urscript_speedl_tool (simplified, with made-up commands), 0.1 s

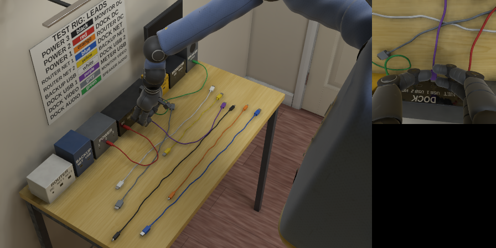R -145 1325 1411, -16 97 18, -58 6 -81, 4, tips 0 -16 160, 15 7 161, -15 14 161. Base. Camera 1370, 0 69 72, 100 0 0

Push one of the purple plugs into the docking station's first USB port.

speedl(in_tool([-0.076, 0.007, 0.027, -0.01, -0.11, -0.07]), a=5)
rq_move(255)
set_thumb([0.000, 0.000, 0.000])
set_index([0.000, 0.000, 0.000])
set_middle([0.000, 0.000, 0.000])
set_base([0.000, 0.000, 0.00])
